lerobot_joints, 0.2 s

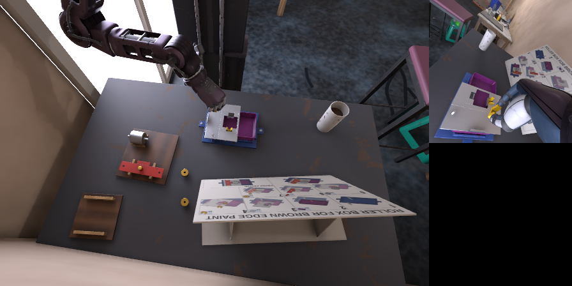R joints 8 31 -78 123 5 -59 17, 194 47 127, -1 -2 -100, 41 91 -2, 7, tips 13 26 104, 13 52 105, 6 37 53, -8 35 47, -18 35 43. Torso joints 903. Base. Camera 575 107 694, -41 -7 -91, -14 99 -1
{"j1.pos": 8.3, "j2.pos": 31.5, "j3.pos": -77.9, "j4.pos": 122.9, "j5.pos": 4.8, "j6.pos": -58.8, "j7.pos": 16.7, "grip.pos": 8, "thumb_x.pos": 12.6, "thumb_y.pos": 25.8, "thumb_z.pos": 104.4, "index_x.pos": 13.1, "index_y.pos": 52.3, "index_z.pos": 105.2, "middle_x.pos": 5.6, "middle_y.pos": 37.4, "middle_z.pos": 52.8, "ring_x.pos": -8.1, "ring_y.pos": 35.1, "ring_z.pos": 47.3, "little_x.pos": -18.2, "little_y.pos": 35.4, "little_z.pos": 42.7, "t1.pos": 902.5, "forward.pos": 0.0, "left.pos": 0.0, "turn_left.pos": 0.0}

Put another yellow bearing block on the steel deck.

{"j1.pos": 13.1, "j2.pos": 28.0, "j3.pos": -83.8, "j4.pos": 117.6, "j5.pos": 10.1, "j6.pos": -55.6, "j7.pos": 11.1, "grip.pos": 0, "thumb_x.pos": 15.7, "thumb_y.pos": 48.4, "thumb_z.pos": 96.0, "index_x.pos": 16.5, "index_y.pos": 30.3, "index_z.pos": 96.4, "middle_x.pos": 5.5, "middle_y.pos": 37.5, "middle_z.pos": 52.7, "ring_x.pos": -8.2, "ring_y.pos": 34.4, "ring_z.pos": 48.0, "little_x.pos": -18.0, "little_y.pos": 35.4, "little_z.pos": 42.6, "t1.pos": 902.7, "forward.pos": 0.0, "left.pos": 0.0, "turn_left.pos": 0.0}
